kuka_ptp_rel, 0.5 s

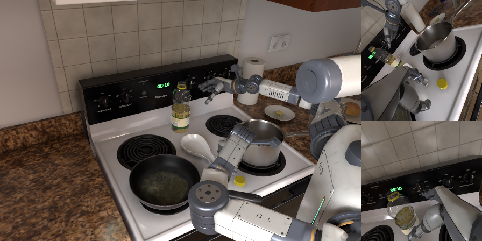R joints -46 73 49 87 68 -26 71, 465 -569 1101, 74 28 -61, 43 -90 11, 96, tips 15 -12 123, 21 106 124, 4 106 125, -13 107 122, -28 104 102. L joints 81 -12 -91 91 63 -59 31, 291 -252 1018, 0 1 -100, -24 97 1, 52, tips 15 -14 124, 24 -80 125, 6 -81 125, -10 -40 66, -21 -39 60. Torso joints 652. Camera 283 492 1664, 21 -81 -55, -96 -28 4

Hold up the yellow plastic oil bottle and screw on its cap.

R: PTP_REL {A1 12.30, A2 -7.12, A3 -10.38, A4 5.58, A5 -24.99, A6 -2.82, A7 27.67}
L: PTP_REL {A1 -6.38, A2 -5.27, A3 -1.67, A4 -5.29, A5 -2.82, A6 1.65, A7 -5.58}
SET_torso({t1 -1.2})
